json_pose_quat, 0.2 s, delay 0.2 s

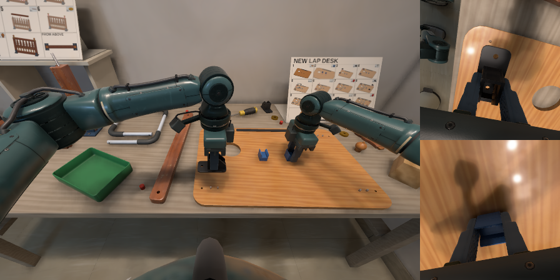R 540 -300 30, 0 0 -100, -100 1 0, 31. L 421 -11 127, -2 0 -100, 100 0 -2, 25. Base. Head 0 40. Camera 115 0 459, 76 0 -64, 0 -100 0
{"right": {"position": [0.540, -0.300, 0.030], "rotation": [0.001, -0.702, 0.712, -0.002], "gripper": 0.031}, "left": {"position": [0.421, -0.011, 0.127], "rotation": [0.005, -0.706, -0.708, 0.008], "gripper": 0.025}, "base": [0.000, 0.000, 0.000], "head": [0.000, 0.699]}

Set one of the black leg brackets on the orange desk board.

{"right": {"position": [0.535, -0.299, 0.030], "rotation": [-0.006, -0.705, 0.709, 0.004], "gripper": 0.053}, "left": {"rotation": [0.004, -0.706, -0.708, 0.007], "gripper": 0.000}}
